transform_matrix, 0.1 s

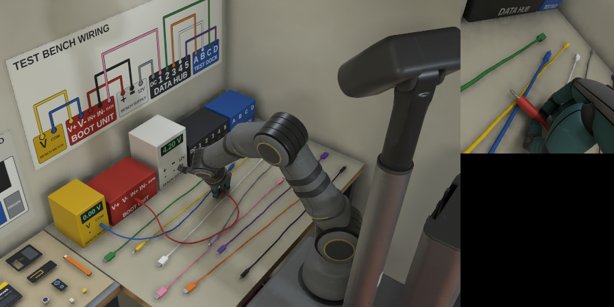R 460 -84 -2, 5 5 -100, 7 -100 -5, 0, tips 15 36 89, 16 43 91, 6 36 55. Base. Camera -226 787 995, 48 -64 -61, -79 -61 2
matrix: 0.997 0.067 0.046 0.460 0.065 -0.996 0.055 -0.084 0.049 -0.052 -0.997 -0.002; gripper: 0.000; thumb: 0.015 0.036 0.089; index: 0.016 0.043 0.091; middle: 0.006 0.036 0.055
base: 0.000 0.000 0.000

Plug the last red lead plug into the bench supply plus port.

matrix: 0.997 0.067 0.046 0.461 0.065 -0.996 0.055 -0.082 0.049 -0.052 -0.997 0.017; thumb: 0.019 0.056 0.073; index: 0.021 0.023 0.074; middle: 0.006 0.036 0.054
